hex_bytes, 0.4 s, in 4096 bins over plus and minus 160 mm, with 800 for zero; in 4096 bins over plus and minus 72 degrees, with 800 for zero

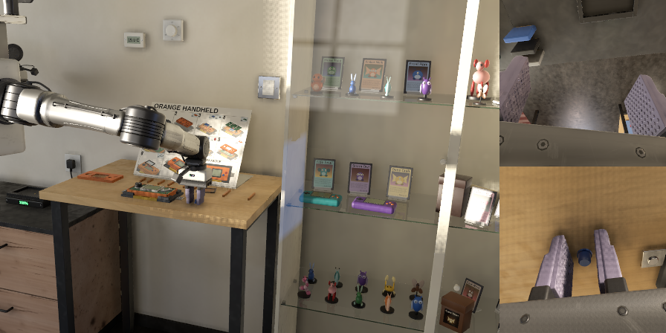R -159 511 1556, 0 100 0, -95 0 30, 24. L -948 265 2092, 0 100 0, 81 0 -58, 94. Base. Camera 527, 1 25 97, 100 -3 0

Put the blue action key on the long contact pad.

8047FC7FE800800800E69800800800800800800000800800800
